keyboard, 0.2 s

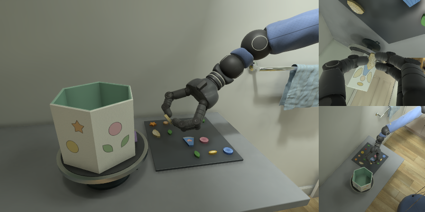R 40 281 508, -74 58 -34, 60 36 -71, 15, tips 0 -19 159, 15 16 159, -15 20 161. Camera 408, 1 42 91, 100 -2 0

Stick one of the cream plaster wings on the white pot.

> a25 r21 s17 k11 e7 j6 x15
